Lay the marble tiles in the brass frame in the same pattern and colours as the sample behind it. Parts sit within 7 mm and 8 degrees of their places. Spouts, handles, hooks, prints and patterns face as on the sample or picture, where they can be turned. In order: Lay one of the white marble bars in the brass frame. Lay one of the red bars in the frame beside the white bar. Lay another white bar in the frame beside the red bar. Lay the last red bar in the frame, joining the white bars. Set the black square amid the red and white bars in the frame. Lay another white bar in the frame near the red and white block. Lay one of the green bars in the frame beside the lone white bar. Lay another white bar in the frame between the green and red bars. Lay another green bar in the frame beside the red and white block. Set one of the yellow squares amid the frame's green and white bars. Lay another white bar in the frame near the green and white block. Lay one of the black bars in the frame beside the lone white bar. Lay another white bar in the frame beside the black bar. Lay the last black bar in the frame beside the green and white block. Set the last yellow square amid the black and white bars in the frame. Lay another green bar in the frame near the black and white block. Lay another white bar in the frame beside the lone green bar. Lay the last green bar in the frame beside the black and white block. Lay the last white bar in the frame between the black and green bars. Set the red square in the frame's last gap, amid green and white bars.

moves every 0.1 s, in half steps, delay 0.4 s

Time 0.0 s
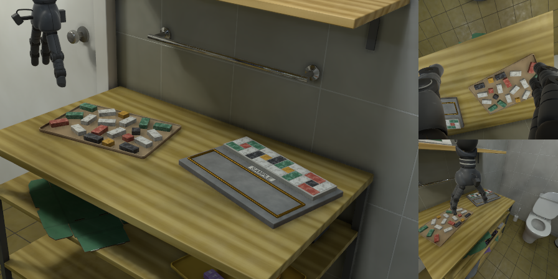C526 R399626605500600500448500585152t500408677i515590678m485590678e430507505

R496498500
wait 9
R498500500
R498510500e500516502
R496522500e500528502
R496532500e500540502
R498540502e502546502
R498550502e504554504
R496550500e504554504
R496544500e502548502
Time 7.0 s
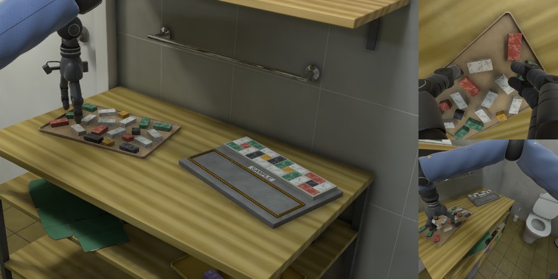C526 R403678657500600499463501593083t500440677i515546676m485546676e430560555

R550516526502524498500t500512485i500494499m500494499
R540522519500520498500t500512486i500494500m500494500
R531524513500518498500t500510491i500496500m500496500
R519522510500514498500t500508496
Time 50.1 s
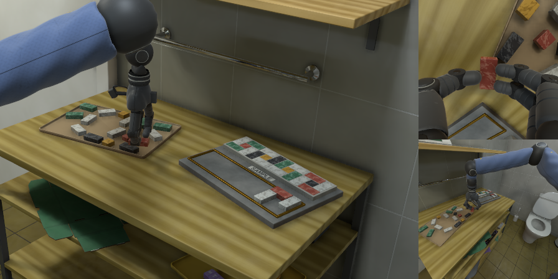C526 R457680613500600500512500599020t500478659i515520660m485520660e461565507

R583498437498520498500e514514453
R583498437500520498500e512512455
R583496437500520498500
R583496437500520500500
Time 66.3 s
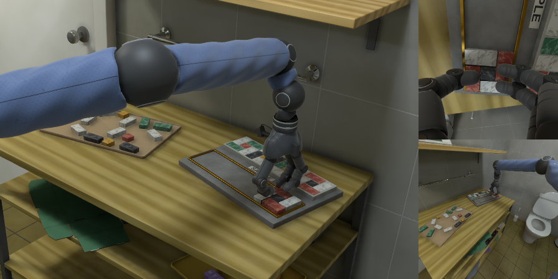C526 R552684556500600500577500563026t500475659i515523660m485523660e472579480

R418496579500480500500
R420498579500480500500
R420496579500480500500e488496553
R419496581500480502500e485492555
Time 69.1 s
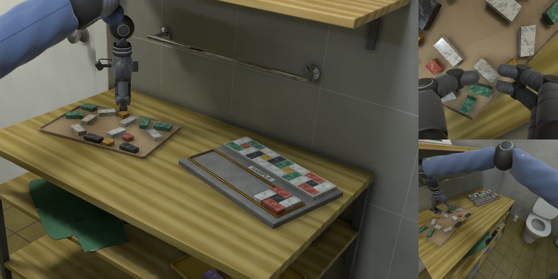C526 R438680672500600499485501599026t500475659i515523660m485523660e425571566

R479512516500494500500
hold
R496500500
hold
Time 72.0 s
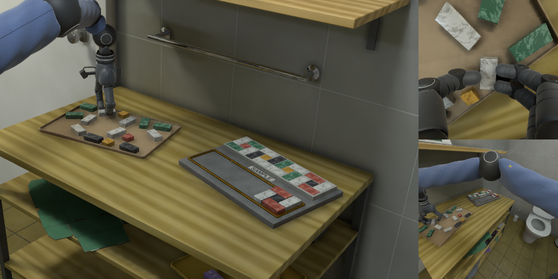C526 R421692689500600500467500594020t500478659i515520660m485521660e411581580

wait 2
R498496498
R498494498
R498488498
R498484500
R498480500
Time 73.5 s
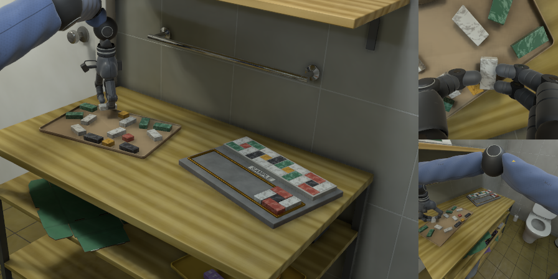C526 R423685686500600500461500592020t500478659i515520660m485520660e412576577

R571488418500466500500e561484435
R573492416498464500500e563498435
R573496416498464500500e559500435
R573498418500466500500e561506433
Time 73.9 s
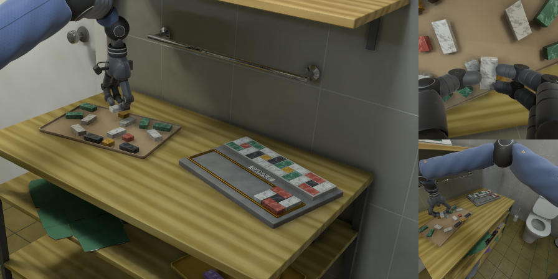C526 R436681673500600501440500580020t500478659i515520660m485520660e422567566

R573496418500466500500e555504433
R573496416498464500500e547502436
R571494418498464500500e547510434
R571498418500466500500e545510434
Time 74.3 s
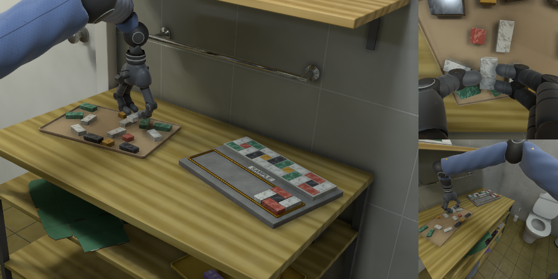C526 R452680655500600501421500562020t500478659i515520660m485520660e436563549

R573498416500466498500
R573496416500464498500e535506437
R571496418500464500500e537518437
R573498418498466500500
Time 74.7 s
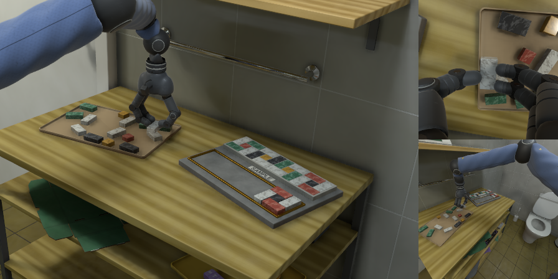C526 R469680637500600501408499538020t500478659i515520660m485520660e448563533

R573496418498466498500
R571494418500466498500e529516439
R571496416500464500500e529522439
R575498415500464500500e520510448
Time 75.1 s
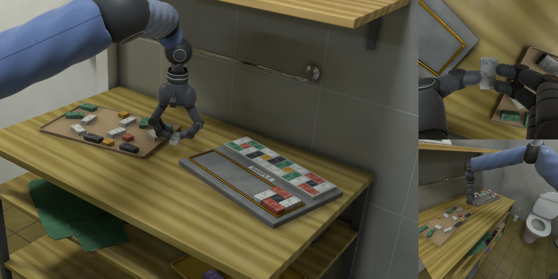C526 R486681619500600501401499513020t500478659i515520660m485520660e457563516

R573498418500466498500e518512452
R571494418500466498500e522524450
R573496418500464500500
R570496424500464498500
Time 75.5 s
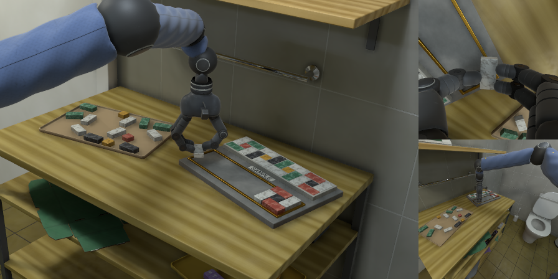C526 R502680601499600501401499486020t500478659i515520660m485520660e463564501

R560496431498466498500
R547500442498470498500e512524477
R537506457500474498500
R526512470500480500500
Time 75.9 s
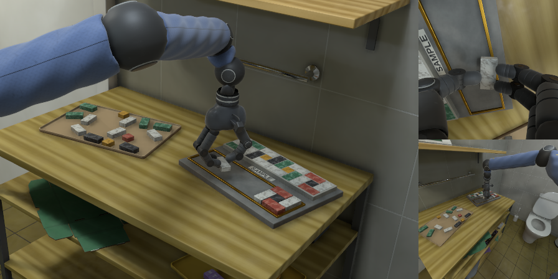C526 R519681583499600501408500460020t500478659i515520660m485520660e467566489

R513508483500488500500
R503502494500494498500
hold
R496496500
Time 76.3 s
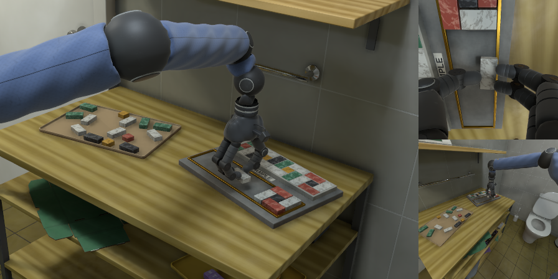C526 R529681572499600501418500443020t500478659i515520660m485520660e469569482

hold
hold
hold
R498494500
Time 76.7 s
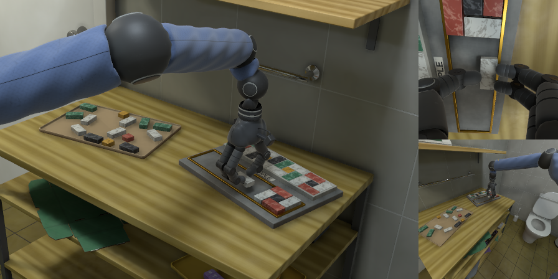C526 R531683570500600501422500438020t500478659i515520660m485520660e469569481

R498494502
hold
hold
hold
R496504498
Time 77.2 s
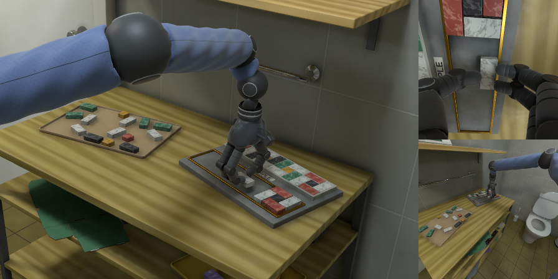C526 R531683570500600501422500438020t500478659i515520660m485520660e469569481

R494512499
R494518499
R496516498
R496512498
R496506500t500503499i500498499m500498499e507522507
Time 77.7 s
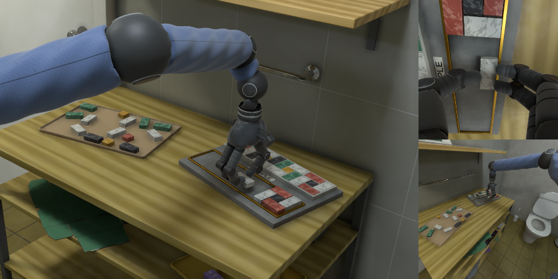C526 R531684570500600501422500438020t500478659i515520660m485520660e469570481

Rt500501500i500499500m500499500e507522507
R498498498t500499500i500501500m500501500
R498496498t500497500i500502500m500502500
Ri500503500m500503500
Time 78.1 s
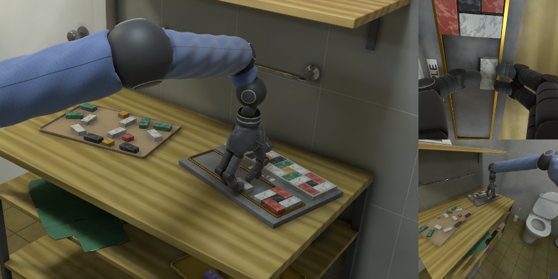C526 R531688570500600500422500438020t500478659i515520660m485520660e470572481

hold
hold
hold
hold
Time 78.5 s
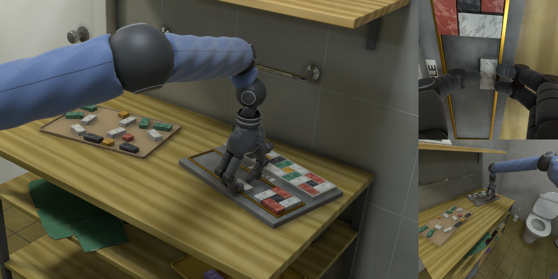C526 R531688570500600501422500438022t500476659i515521660m485522660e471574480

hold
R498488500
R496480500
R489472509
R477468518500498500500
R463468535500496500500
R450472548498494500500
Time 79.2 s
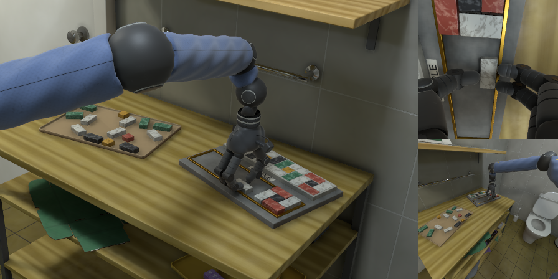C526 R531687570500600501422500438026t500475659i515523660m485523660e470573480

R435482564498494500500
R426490572500494500500e490494551
R424496575500494500500e488496553
R424494577500494500500e487498557
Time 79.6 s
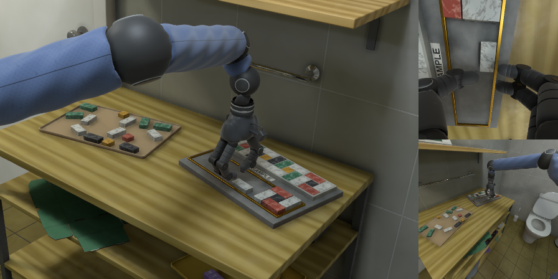C526 R525682576500600501423500436026t500475659i515523660m485523660e469570482

R422496577500494500500e487502557
R422496577500494500500e487504559
R422496575502494502500e485502559
R424496575502494502500e483504562
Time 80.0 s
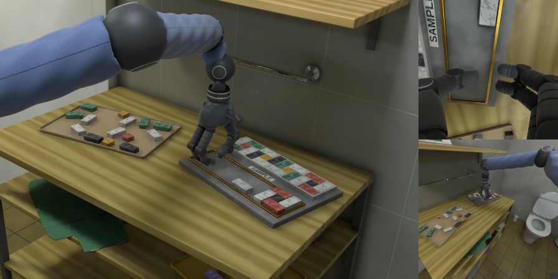C526 R510680591500600500426500433026t500475659i515523660m485523660e467567491

R424496575500494500500
R424496577500494500500
R422498577500494500500
R422496577502494500500
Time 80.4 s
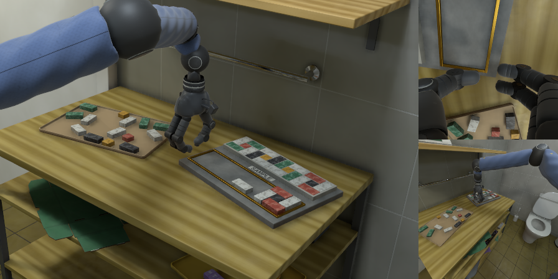C526 R493680608500600500429500430026t500475659i515523660m485523660e463566503

R424496577502494500500e470504569
R424496575500494500500
R422496575500494500500
R422498577500494500500
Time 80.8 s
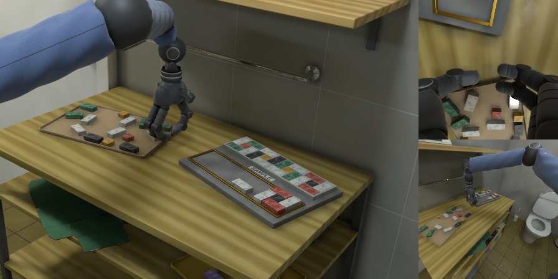C526 R477680624500600500432500427026t500475659i515523660m485523660e458567517

R424498575502494500500
R424496577502494500500
R424496575500494500500e448510573
R422498575500494500500e442512577
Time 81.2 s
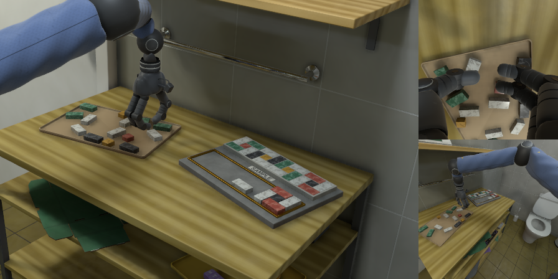C526 R463680639500600500435500424026t500475659i515523660m485523660e451566532

R422496577500494500500e440514573
R424496575502494500500e438516575
R424496575502494500500e434518574
R424498575502494500500e428522576
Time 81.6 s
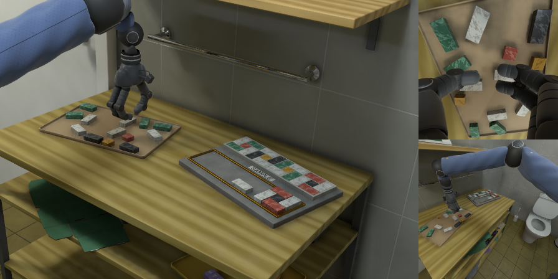C526 R446680656500600500439500421026t500475659i515523660m485523660e440568548

R424498577502494500500
R424500575500494500500
R428508570500494498500
R433518564502494498500
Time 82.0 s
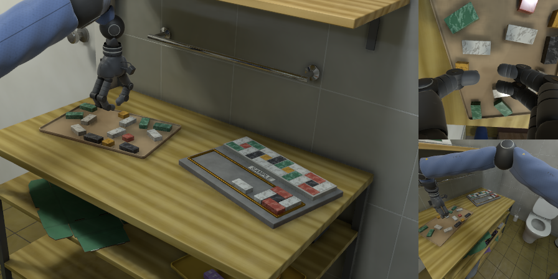C526 R428680674500600500443499418026t500475659i515523660m485523660e427570563

R446522553502494500500
R459522540502496500500
R472518524502496500500
R483512513
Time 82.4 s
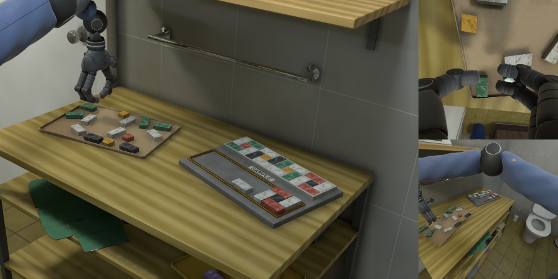C526 R414681688500600499446499416026t500475659i515523660m485523660e409575579

R492506505
R496500500
hold
hold
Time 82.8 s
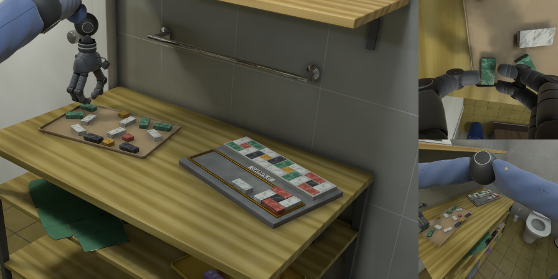C526 R404686698500600500450500414026t500475659i515523660m485523660e397581587

hold
hold
R500498496
R499500494
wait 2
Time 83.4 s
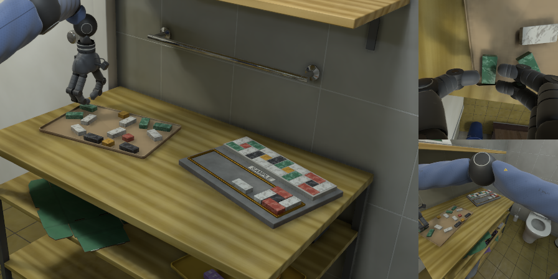C526 R404687699500600500450500414026t500475659i515523660m485523660e397582588

hold
R496504498
R494512499500498498500
R494516499
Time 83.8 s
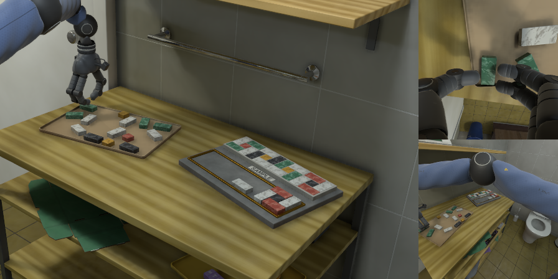C526 R404687698500600500450500414026t500475659i515523660m485523660e397582587

R496516500
R498510498
R498506498
hold
hold
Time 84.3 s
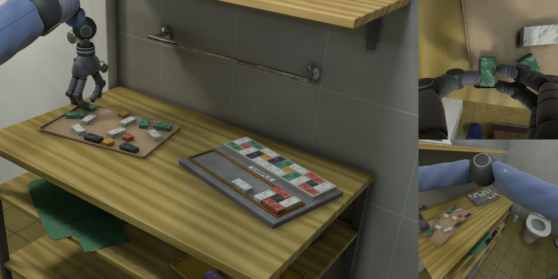C526 R403690698500600500450500413026t500475659i515523660m485523660e397583588

Rt500506500i500495500m500496500
Rt500507500m500495500
Ri500495500m500495500
Rt500499499i500499499m500499499
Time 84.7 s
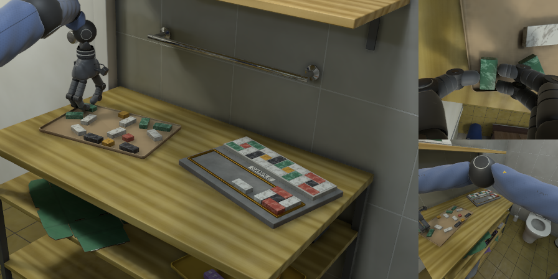C526 R403692698500600500450500413026t500475659i515523660m485523660e397584588

Rt500501497i500497498m500498498
Rt500502497m500497498
Rm500498499
hold
